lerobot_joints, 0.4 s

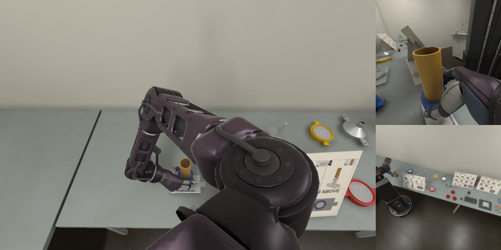R joints 69 22 -141 81 -74 80 81, 268 -261 970, -11 -70 -70, -99 16 0, 53, tips 12 4 105, 20 69 105, 5 70 105, -8 34 52, -17 33 47. Torso joints 928. Base. Head -52 53. Camera 97 -61 1641, 38 -47 -80, -78 -62 0
{"j1.pos": 69.4, "j2.pos": 22.2, "j3.pos": -141.3, "j4.pos": 80.6, "j5.pos": -74.2, "j6.pos": 79.7, "j7.pos": 81.3, "grip.pos": 65, "thumb_x.pos": 11.9, "thumb_y.pos": 4.2, "thumb_z.pos": 104.7, "index_x.pos": 19.8, "index_y.pos": 69.1, "index_z.pos": 105.2, "middle_x.pos": 4.9, "middle_y.pos": 69.8, "middle_z.pos": 105.1, "ring_x.pos": -8.0, "ring_y.pos": 33.6, "ring_z.pos": 52.1, "little_x.pos": -17.2, "little_y.pos": 33.2, "little_z.pos": 46.9, "t1.pos": 928.2, "forward.pos": 0.0, "left.pos": 0.0, "turn_left.pos": 0.0, "pan.pos": -51.6, "tilt.pos": 52.7}

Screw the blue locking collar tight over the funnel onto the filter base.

{"j1.pos": 65.4, "j2.pos": 31.2, "j3.pos": -131.8, "j4.pos": 65.9, "j5.pos": -56.1, "j6.pos": 81.1, "j7.pos": 81.6, "grip.pos": 47, "thumb_x.pos": 13.5, "thumb_y.pos": 25.1, "thumb_z.pos": 102.9, "index_x.pos": 18.8, "index_y.pos": 57.6, "index_z.pos": 104.1, "middle_x.pos": 4.9, "middle_y.pos": 58.2, "middle_z.pos": 102.9, "ring_x.pos": -7.9, "ring_y.pos": 33.5, "ring_z.pos": 48.8, "little_x.pos": -17.4, "little_y.pos": 33.0, "little_z.pos": 43.8, "t1.pos": 928.3, "forward.pos": 0.0, "left.pos": 0.0, "turn_left.pos": 0.0, "pan.pos": -51.6, "tilt.pos": 52.7}
